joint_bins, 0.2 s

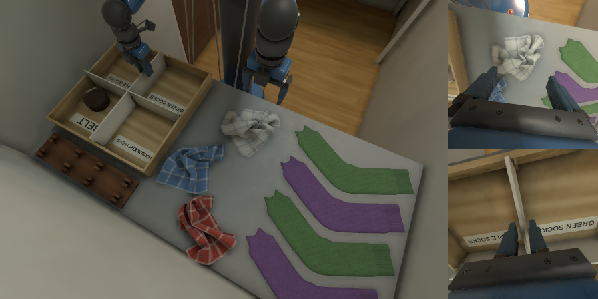R joints -12 -21 113 0 -91 11, 298 -170 82, 0 0 -100, -3 100 0, 24. L joints 20 -23 136 0 -113 -20, 268 283 206, 0 0 -100, 0 100 0, 94. Torso joints 781. Base. Camera 647 399 731, -31 -22 -93, -49 87 -4

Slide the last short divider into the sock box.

128 128 128 128 128 128 82 128 128 128 128 128 128 255 128 128 128 128
